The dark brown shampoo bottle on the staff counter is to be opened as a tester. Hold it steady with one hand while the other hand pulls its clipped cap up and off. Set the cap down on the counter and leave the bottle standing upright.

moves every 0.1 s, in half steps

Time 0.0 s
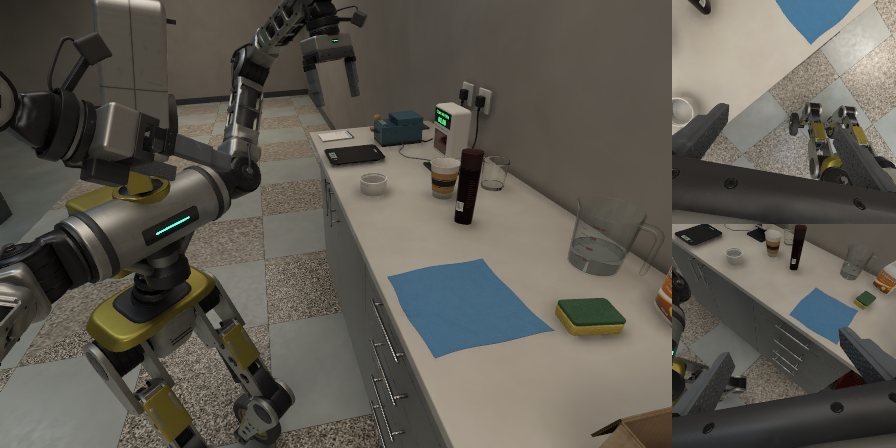C531 R454544363558556559581471448110e399574299 L499547465518597483435499424110e443534512

hold
R510504501500502500500 L512510504498500498500e512516514
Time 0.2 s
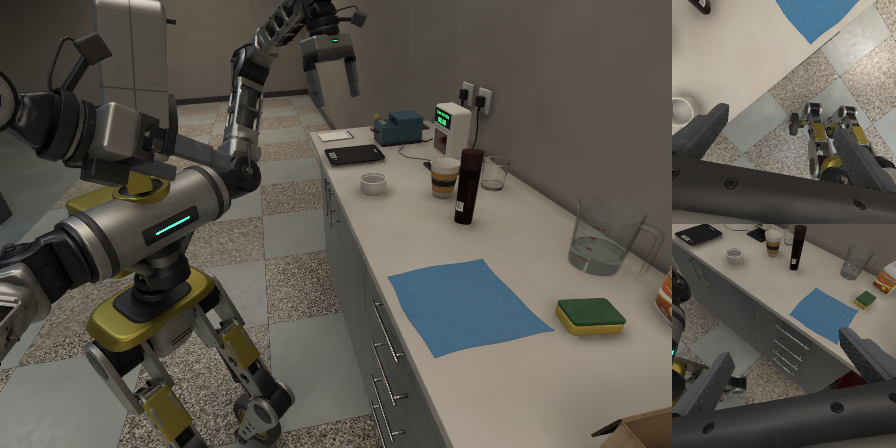C531 R454544363558556559580471448110e399574299 L499547465518597483435499424110e443534512

R525510506502506502497 L528526512495498491496e528538530
R541516510503510505500 L549544522490496486500
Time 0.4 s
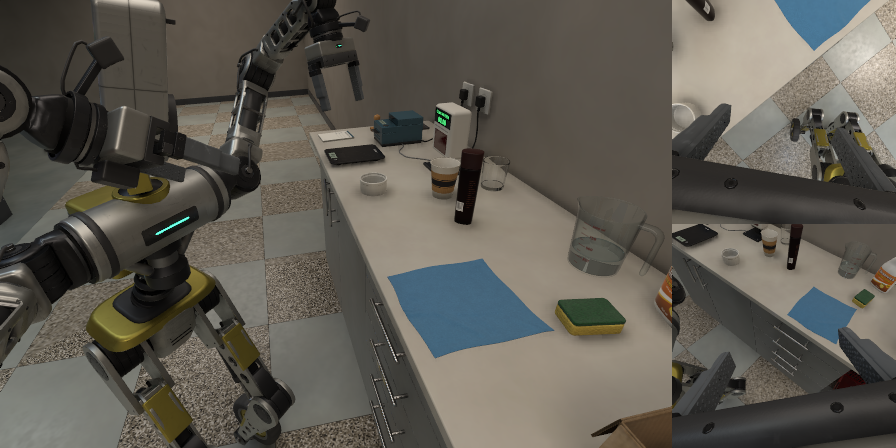C531 R457545364559556558579472446107e400574300 L503551467523596481436500423106e446538515

R551518510505514505494 L563554526487494480495
R559522511507516507500 L571560529485492476500
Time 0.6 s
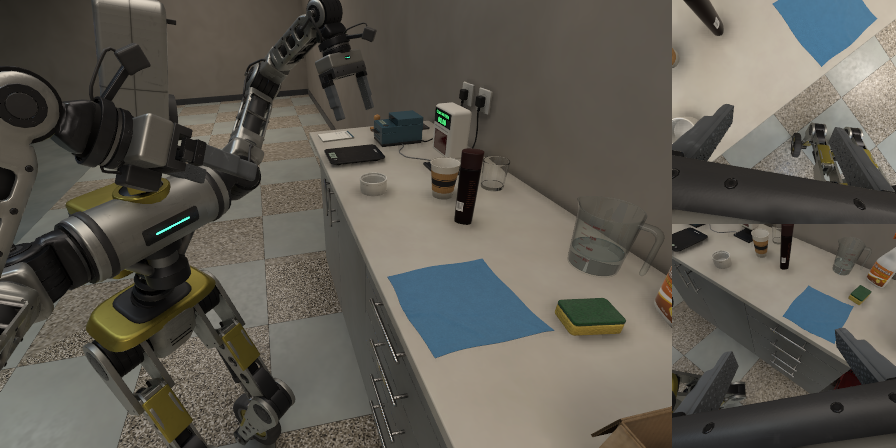C531 R463547365561556556577475441103e402574300 L511557470531592477438501422101e448545520

R565524512507520509496 L576564532482492473495
R571526515507522509500 L578566532480492471500
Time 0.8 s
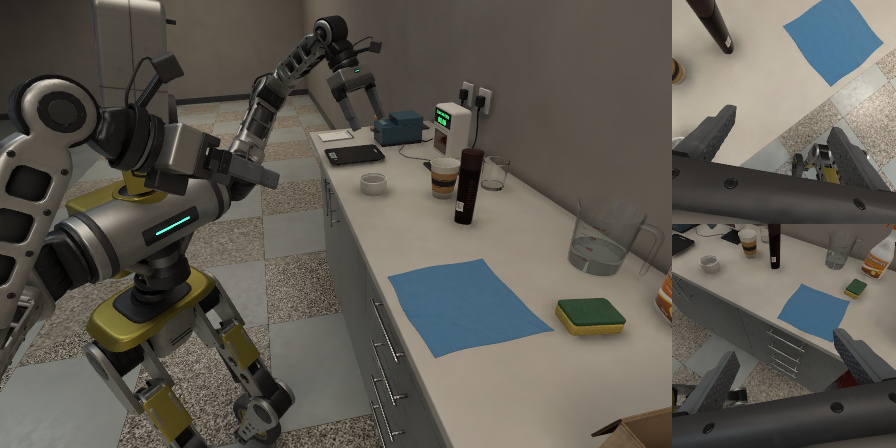C531 R471550367563557552573480434099e405574302 L519564474541586471440501420096e450555526

R569526514509524507495 L575562527482492471494
R567526512509524507500 L571558527482490471500e478566527
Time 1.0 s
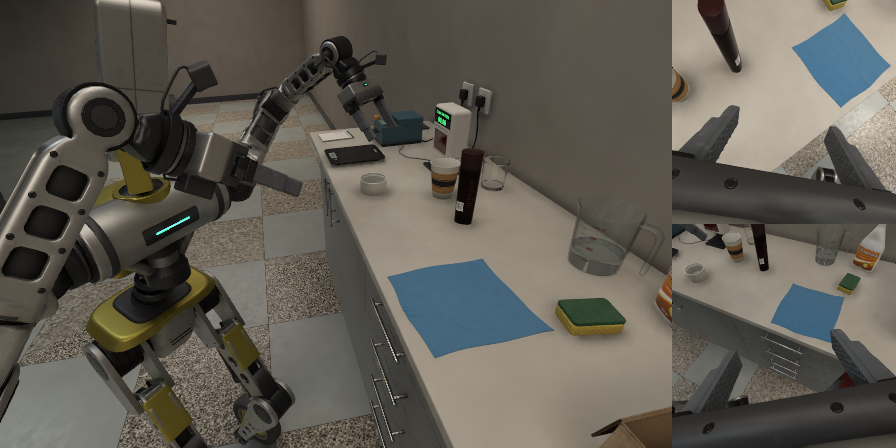C531 R476552368565557550569483429094e408573303 L525570476549581468442502418090e450565530

R567526510509524509495 L571558529482490469494e463548521
R567526512509524509500 L570560531480490469500
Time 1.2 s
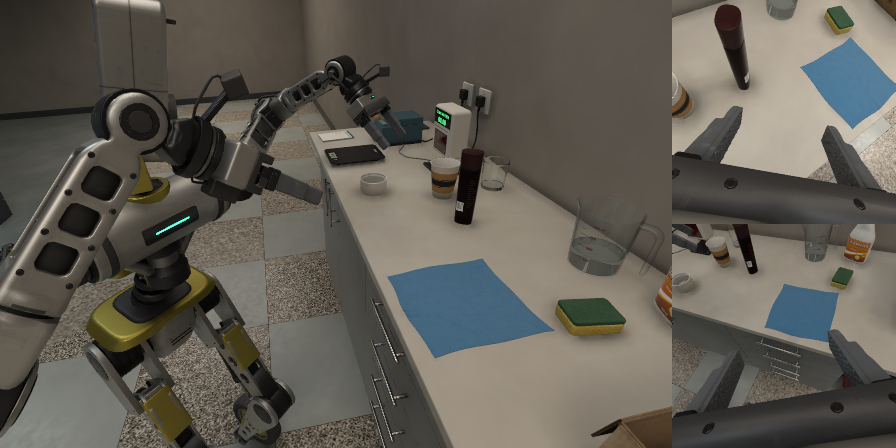C531 R486556370568559544561489421089e412573306 L535578479561570463446503416084e447571532

R567524512507522507496 L571560529480492471493
R563524511507520507500 L571562529482492471500
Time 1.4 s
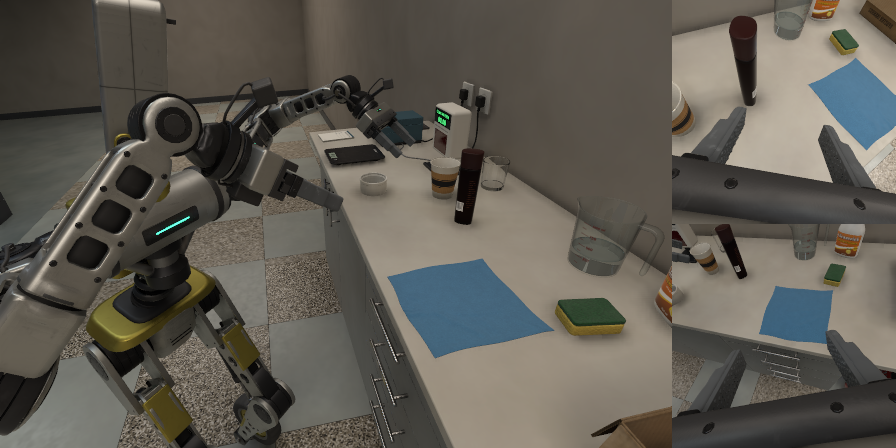C531 R493559371569560541555493417085e416572308 L543584482570560460449503414077e444575533

R559522511507520507496 L571564527482490471495
R555522510505518507500 L571566525480490471500
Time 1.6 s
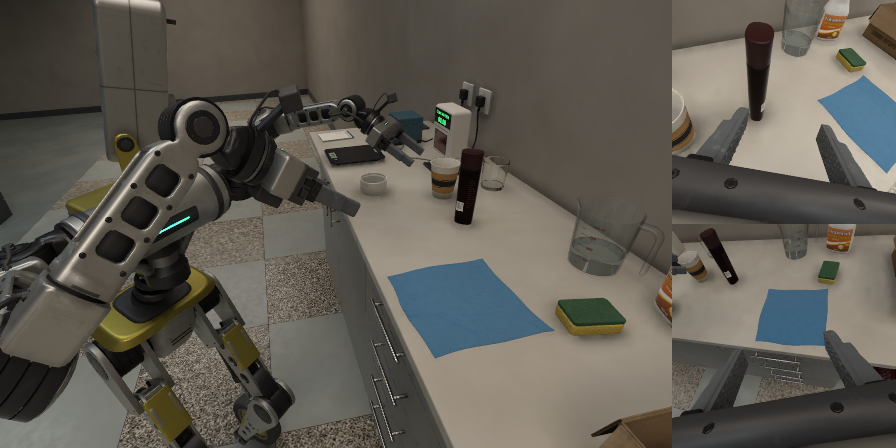C531 R499561373570561537548497413081e419571311 L551591485577549459452502412072e443578534

R549520509505514505500 L571570523482490471495
R543516508504508503500 L566570516483490475500
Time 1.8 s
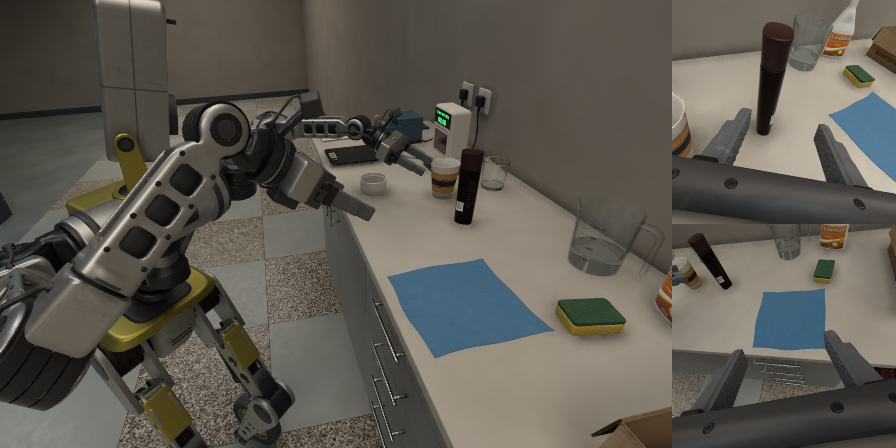C531 R505563374571561535544499410081e422571314 L558599487583537458455501411067e444581534

R537514508502506502497 L557566509487492480497
R531512507 L548560505490494484500
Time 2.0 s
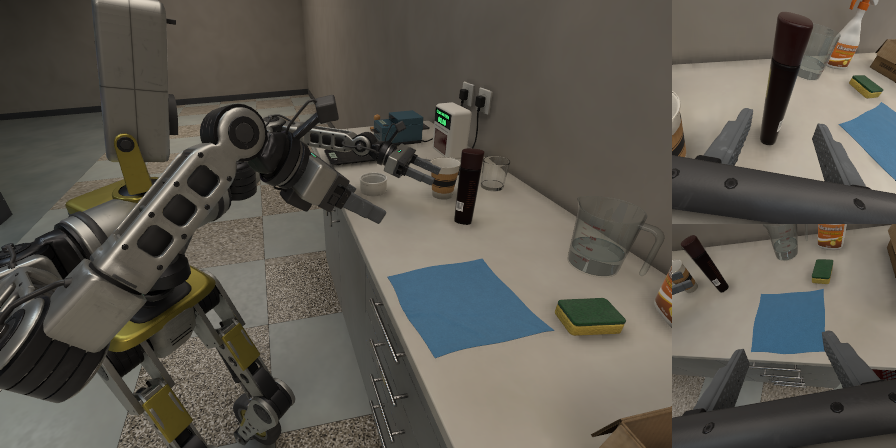C531 R509565375571562534543500410078e425571316 L564606487586529459457501410064e448583534

R523510506 L540554502493496491500
R516506502 L531544498
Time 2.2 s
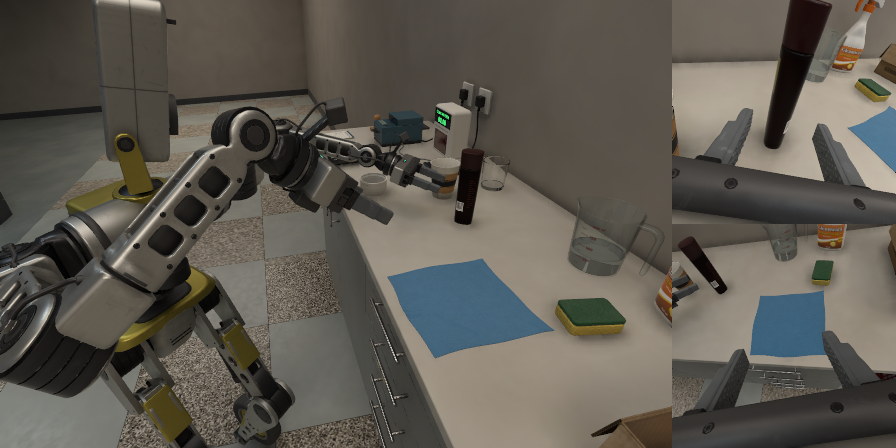C531 R511566375571562534543500410078e426571317 L568611487587526459458500409064e452586533

L523536495
R500500500 L515524496
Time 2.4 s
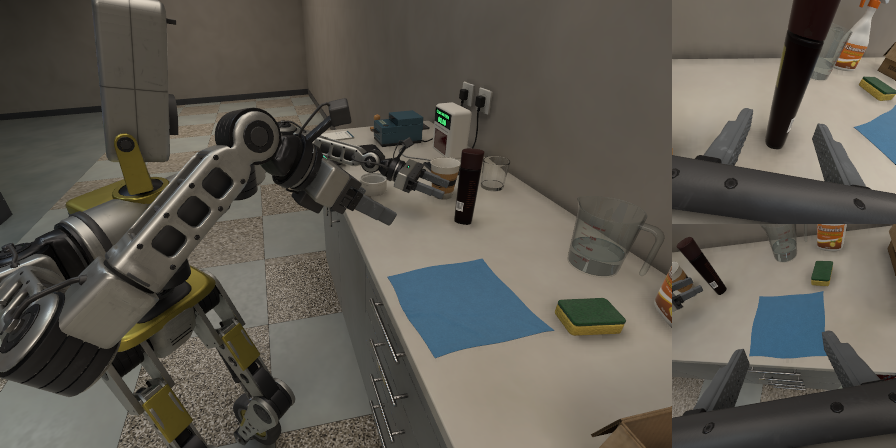C531 R511566375571562534543500410078e427571318 L570615486587526459458500409064e455587532

hold
hold
hold
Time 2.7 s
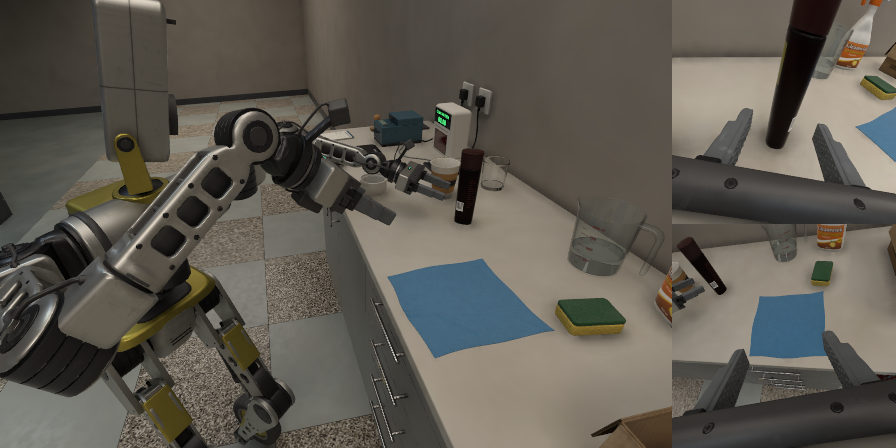C531 R511566375571562534543500410078e427571318 L571615486588526459458500409064e456587532

hold
L517504492500500498500
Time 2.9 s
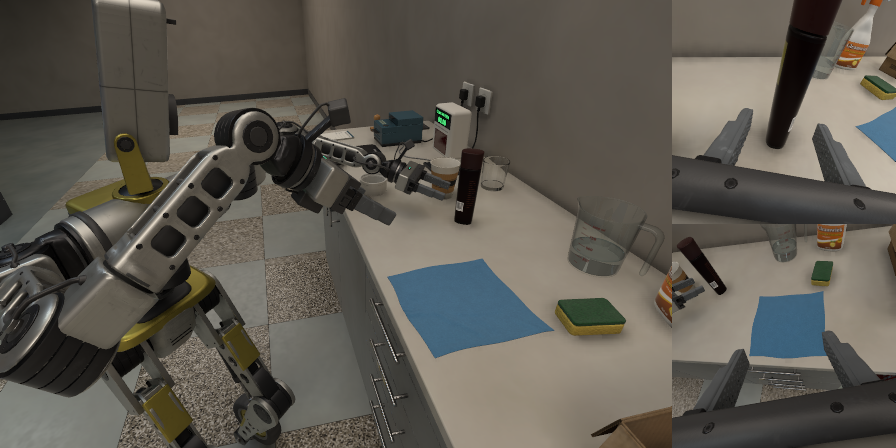C531 R511566375571562534543500410078e426571318 L571615486588526460458500409064e456587532

L535508481
L547512473500500500500
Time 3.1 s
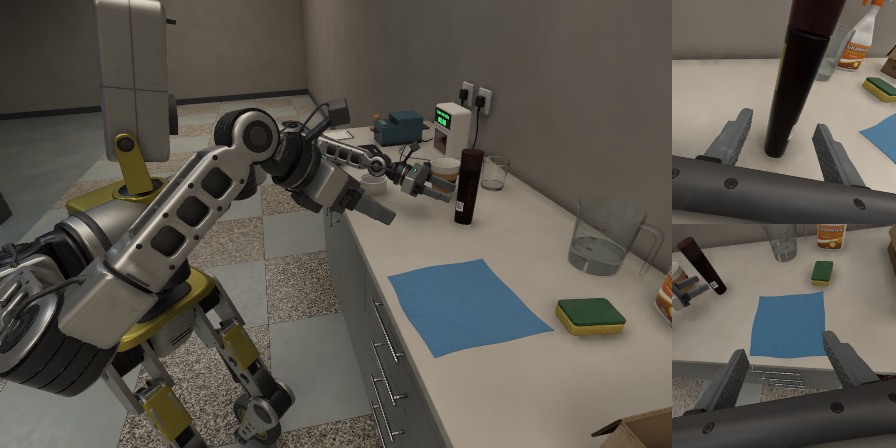C531 R511566375571562534543500410078e426571318 L575616484588526459458500409064e460587531

L550514475
L546512478
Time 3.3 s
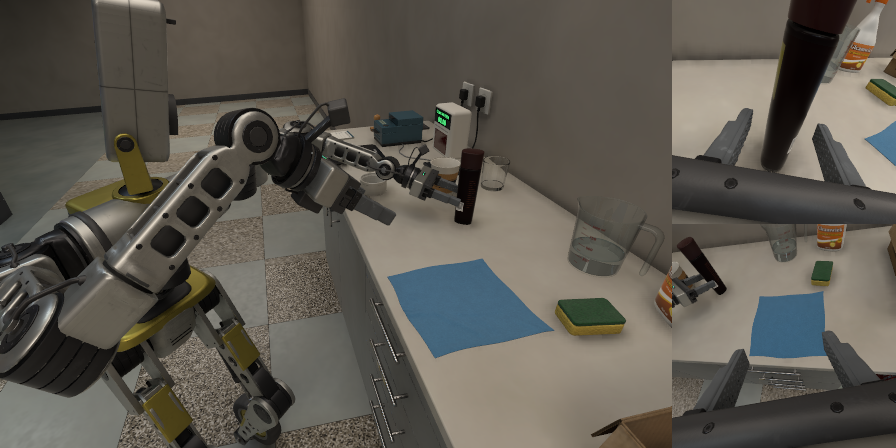C531 R511566375571562534543500410078e426571318 L581618481588526459458500409064e466586528

L539508482
L528506486
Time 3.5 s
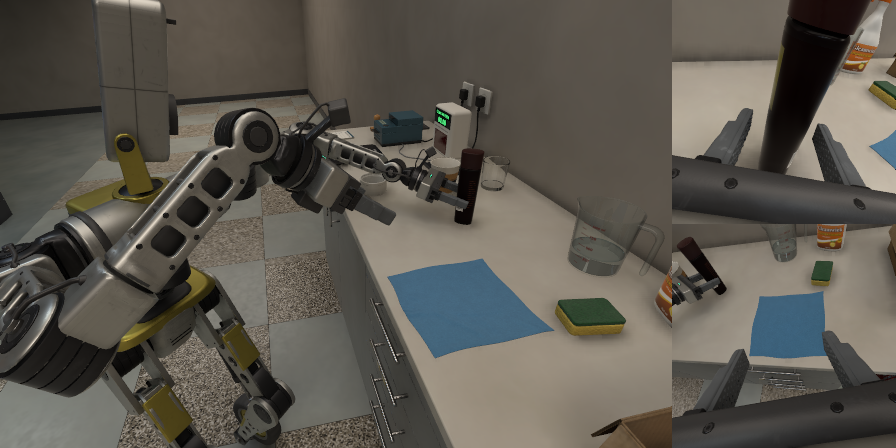C531 R511566375571562534543500410078e426571318 L585619479588526459458500409064e471587526

L520504491
L511502496
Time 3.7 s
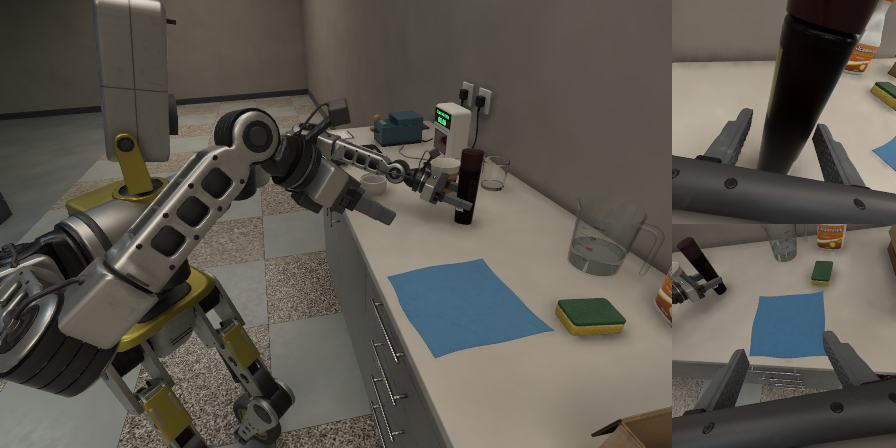C531 R511566375571562534543500410078e426571318 L587619478588526459458500409064e473587525

hold
hold
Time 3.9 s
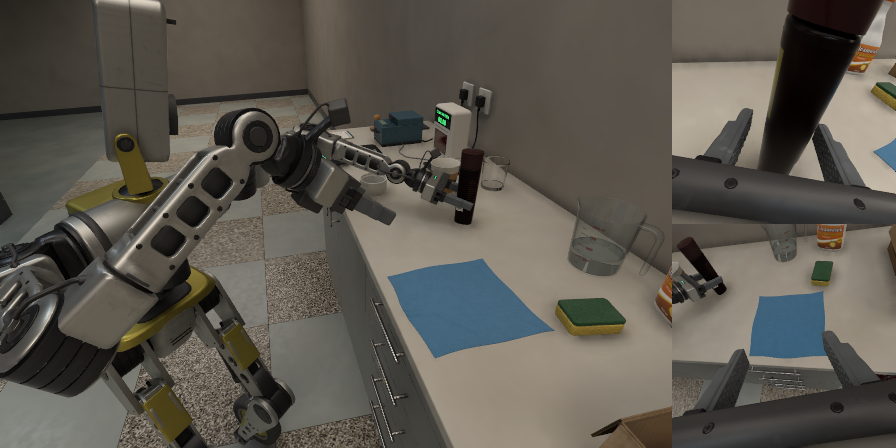C531 R511566375571562534543500410078e426571318 L587619478588526460458500409064e474587525

L500500500500500500460
L500502500500500500460
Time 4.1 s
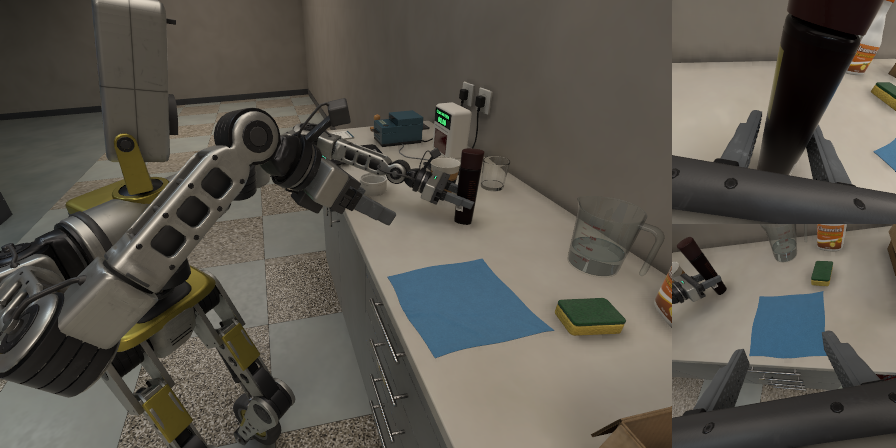C531 R511566375571562534543500410078e426571318 L587619478588526460458500409046e474587525

L502502500500500500460
L500502500500500500490
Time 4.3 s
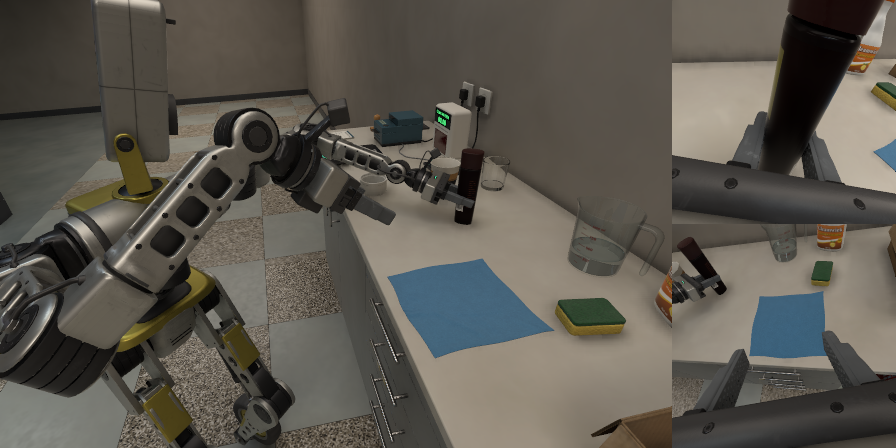C531 R511566375571562534543500410078e426571318 L587619478588526460458500409034e474587524

L500502500500500500490
L500502500500500500490
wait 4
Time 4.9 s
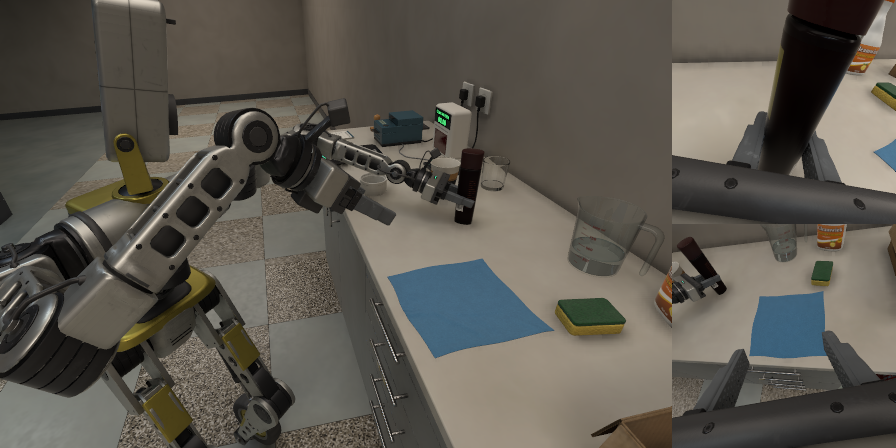C531 R511566375571562534543500410078e427571318 L587619478588526460458500409034e474587525

R502502500e500502500 L498498498e500488500
R504502501 L495496495e501478496
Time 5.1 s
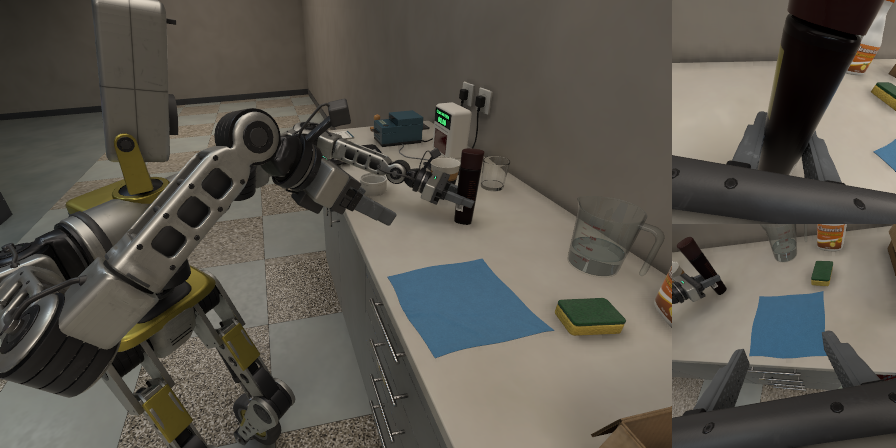C531 R512566375571562534543500410078e427572318 L587619478588526460458500409034e474586524

Re502498502 L496494489e505472497
R502500502 L496492487e505476495
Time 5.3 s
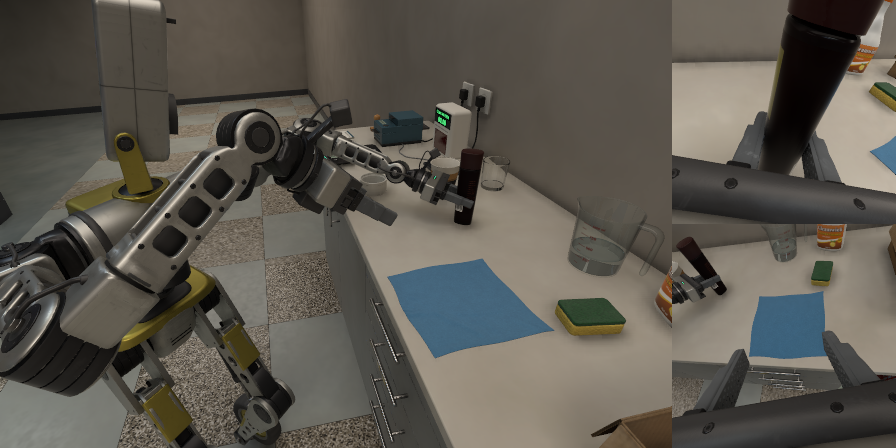C531 R512566375571562534543500410078e427571318 L587619477588526460458500409034e474584524

R504502503 L496492487e505480495
L496490489e503482496
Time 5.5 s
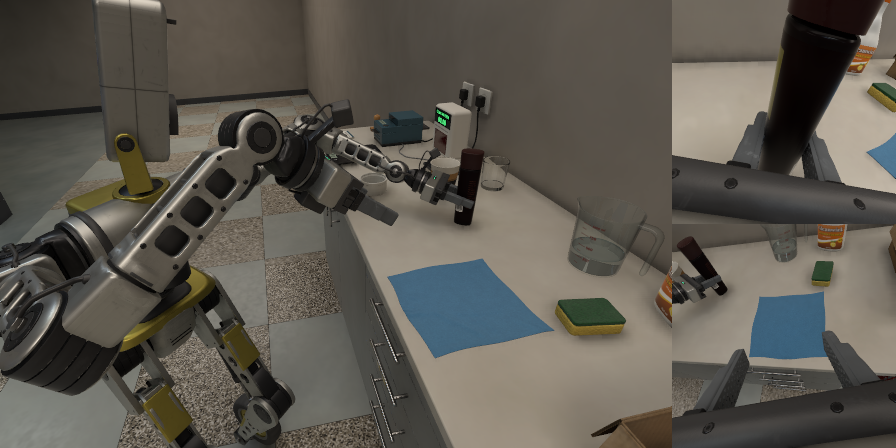C531 R512566376571562534543500410078e427571318 L586618475588526460458500409034e475581524

R502502500 L494492487
R506502501 L489488476500502500500
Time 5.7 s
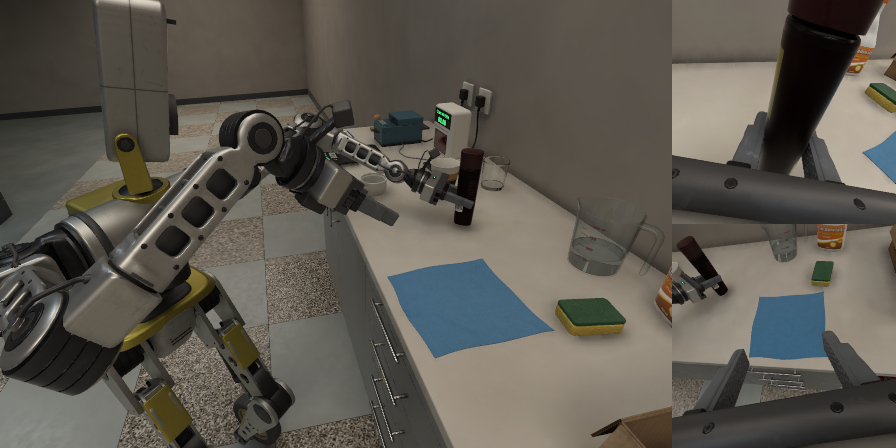C531 R513567376571562534543500410078e427572318 L585618473588526460458500409034e475580523

R510504501 L482488461
R512506502 L477488450500504500500
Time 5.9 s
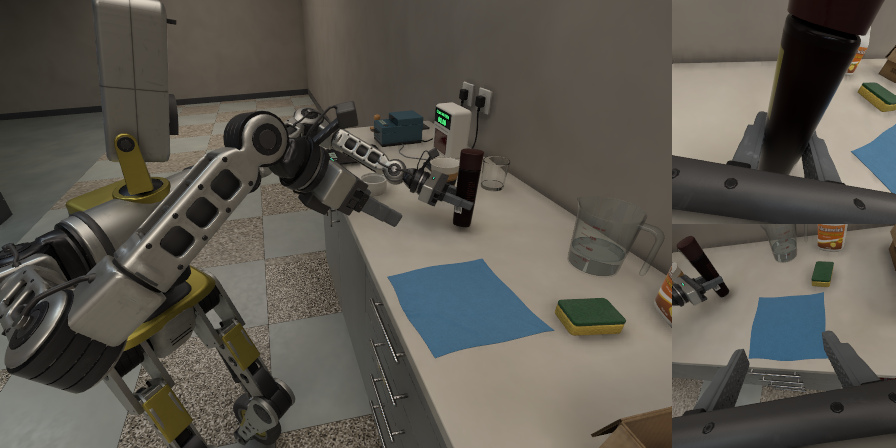C531 R514567376571562534543500410078e428572319 L583616469587526459457500410034e475576522

R514508502 L468490429500510500500
R519510505 L459492409500516498500
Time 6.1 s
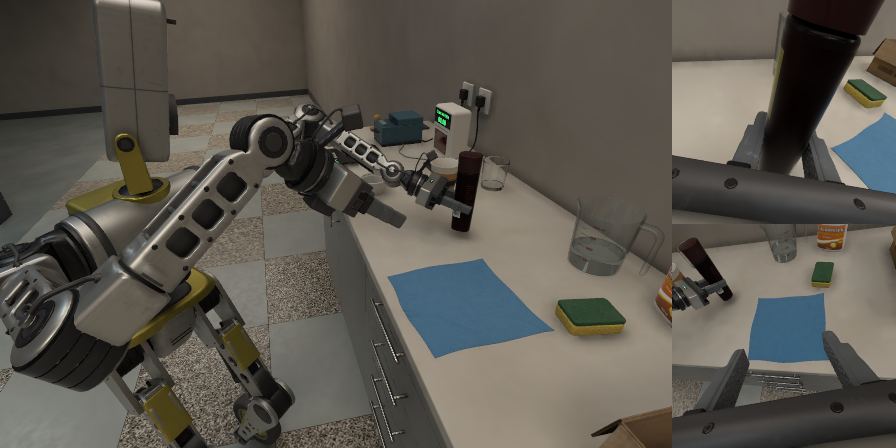C531 R516568377571562534543500410078e428572320 L580616460585526455453500412034e476573521

R523512507 L451496398500522500500
R525512508 L449496395498524500500
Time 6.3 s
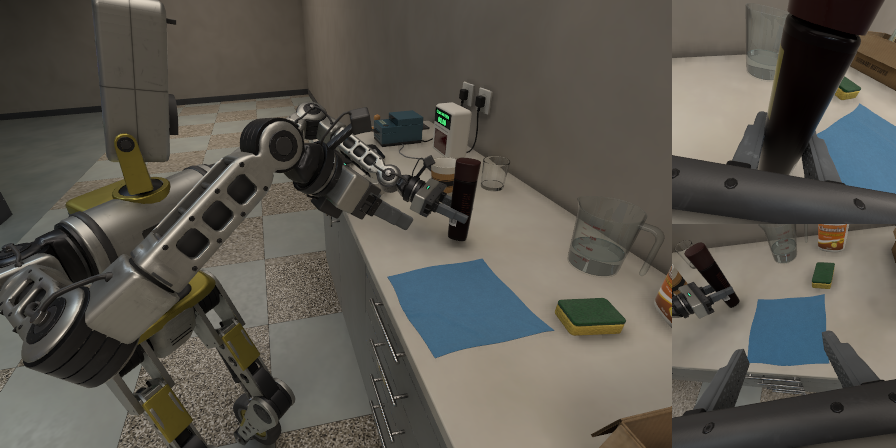C531 R518569377571562534543500410078e430572321 L574615449581526448446500416034e478572520

R525512506 L449496393498526500500
R525514506 L449496393500528500500
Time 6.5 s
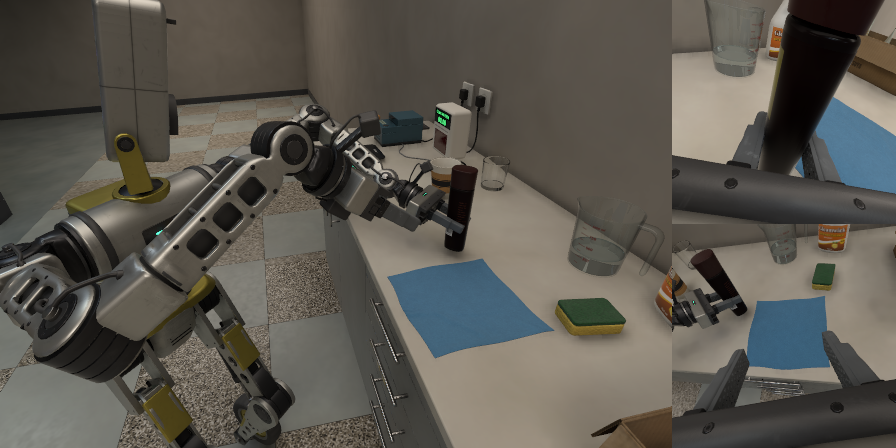C531 R521571378571562534543500410078e431573323 L569615437576526440438500422034e480573518

R525512506 L449496393500528500500
R523510507 L449496395500528500500
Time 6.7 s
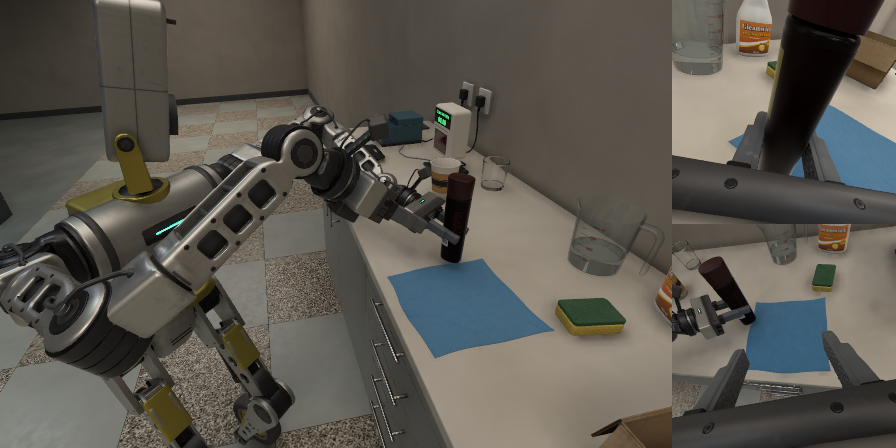C531 R524572379571562534543500410078e433573324 L563615425569526433430500428034e483573516

R521510505 L449496397500528500500
R519512505 L449494395500528500500
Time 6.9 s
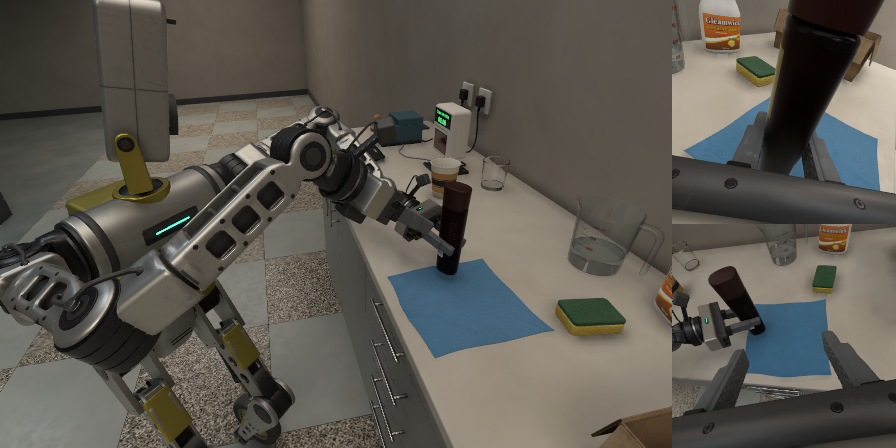C531 R526573380571562534543500410078e434574326 L558615414562527426423500436034e487573512

R518510505 L451494398498526500500
R516508504 L452496404498524500500
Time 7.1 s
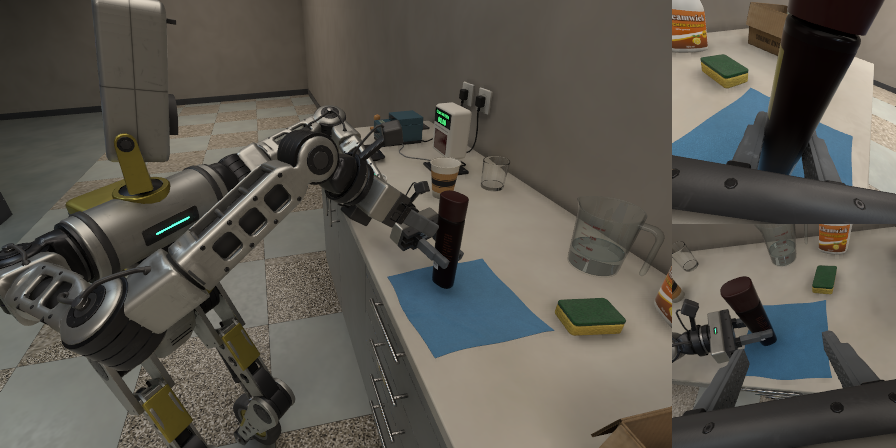C531 R528574380571562534543500410078e435574327 L553615402554526420417500444034e492572507

R515506506 L456496415500520500500
R514506504 L463494424500518498500
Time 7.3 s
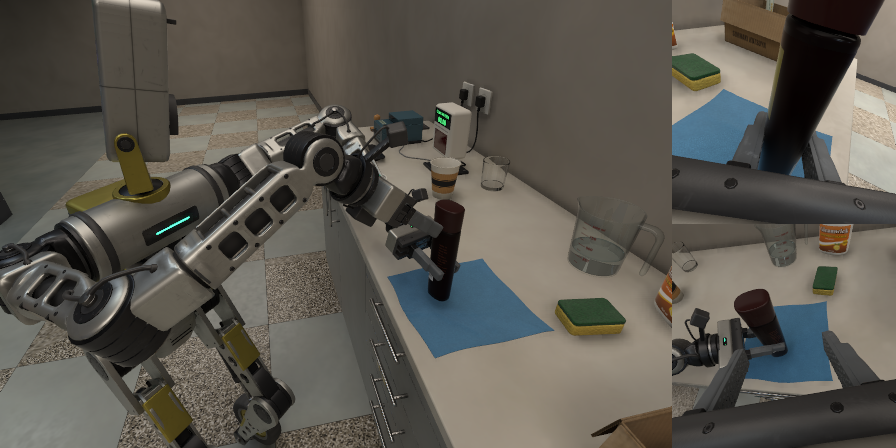C531 R530575381571562534543500410078e436574329 L548614393548527417414500450034e496570501

R512506504 L467494434498514498500
R510506501 L473498448498510500500
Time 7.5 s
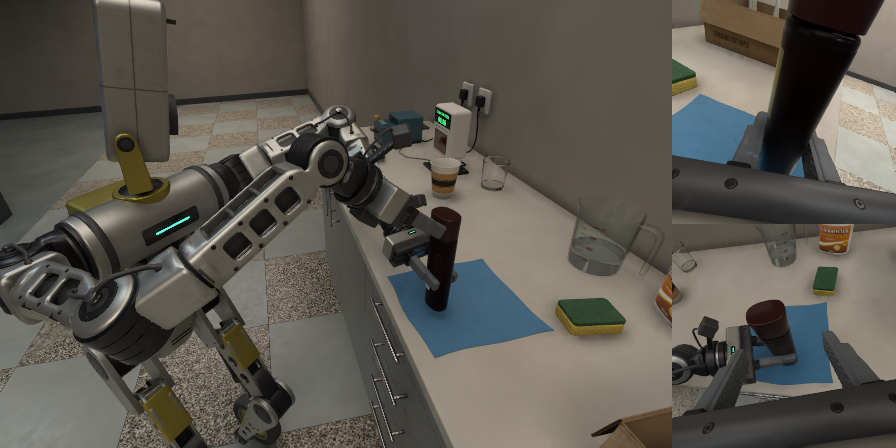C531 R531576381571562534543500410078e437574330 L545614386545526414411500454034e499569496

R508504501 L480498459500508500500
R506502501 L484496469500506500500
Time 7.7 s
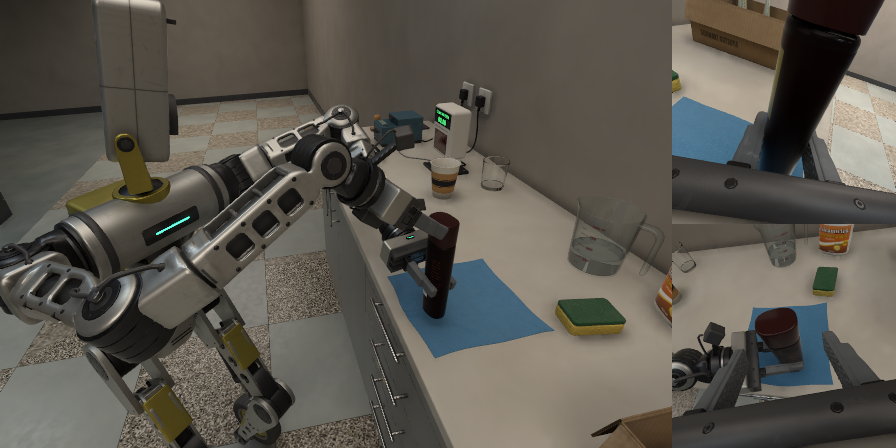C531 R532576381571562534543500410078e437575330 L543614382542526413410500456034e500568493

R504500503 L490496482500504500500
hold
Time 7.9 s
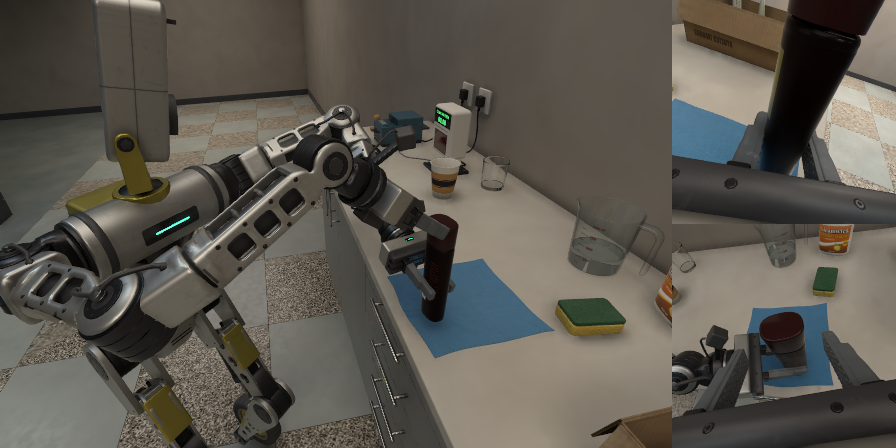C531 R532576381571562534543500410078e437575331 L542614381541526413410500457034e501568491

hold
R500500500 L500500500
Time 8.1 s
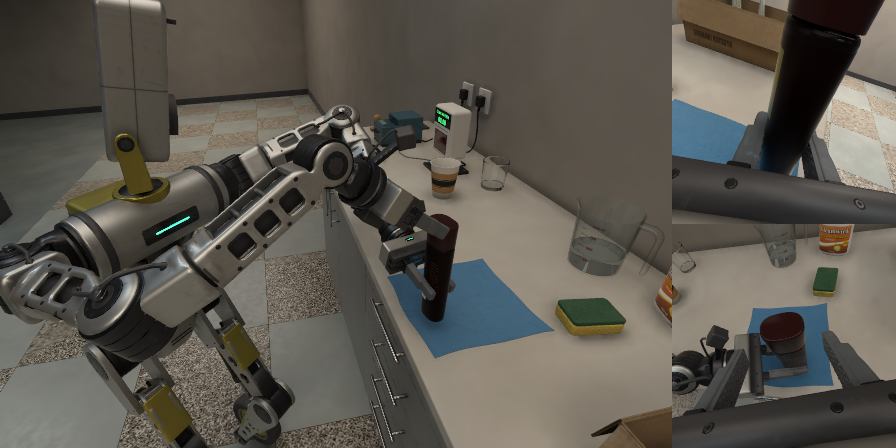C531 R532576381571562534543500410078e437575331 L542614381541526413410500457034e501568491

hold
R510508503
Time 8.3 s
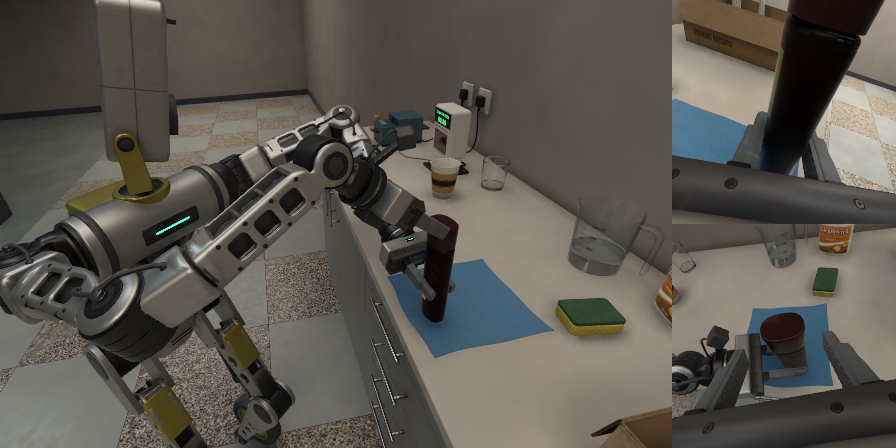C531 R533577381571562534543500410078e437575331 L542614381541526413410500457034e501568491

R521518509
R530526515
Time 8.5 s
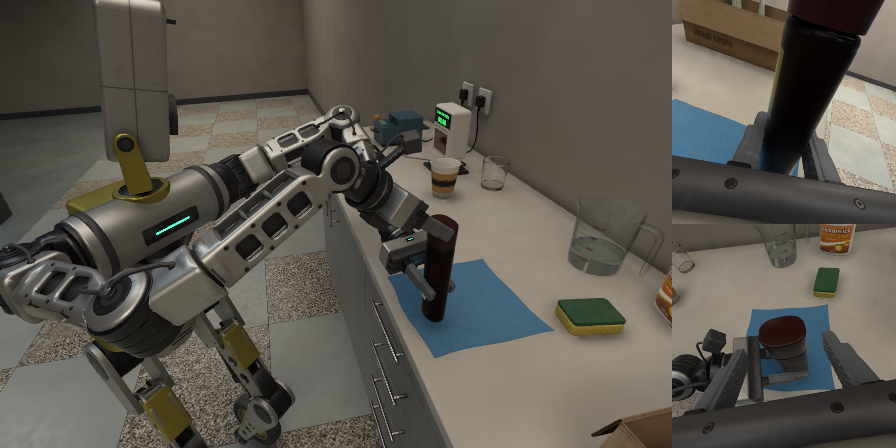C531 R536579383571562534543500410078e438575333 L542614381541526413410500457034e501568491

R532528515
R528526514
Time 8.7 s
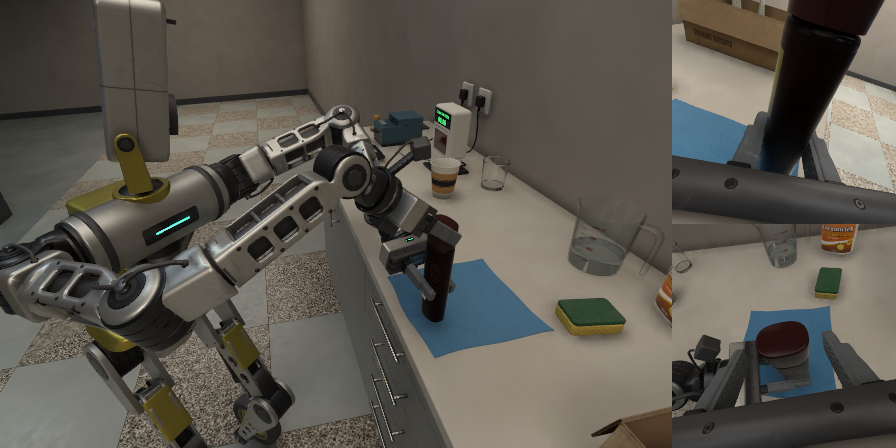C531 R539582385571562534543500410078e440576336 L542614381541526413410500457034e501568491

R525522512
R521516509
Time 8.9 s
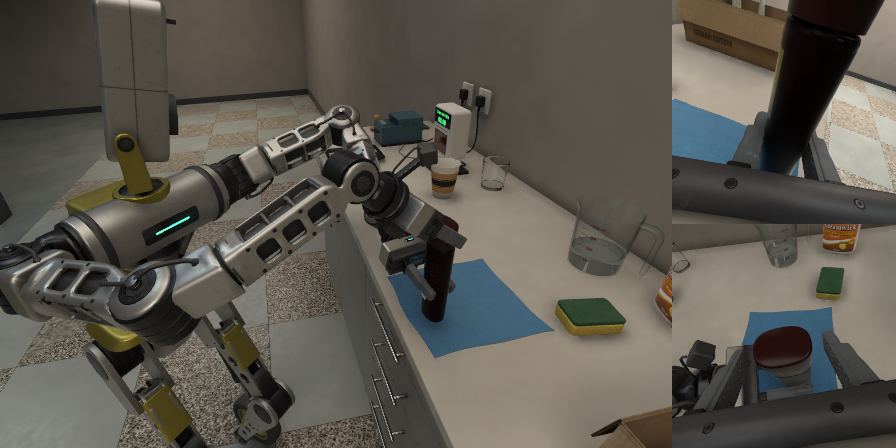C531 R542584386571562534543500410078e442577339 L542614381541526413410500457034e501568491

R515512506500500500460
R507506505500500500460
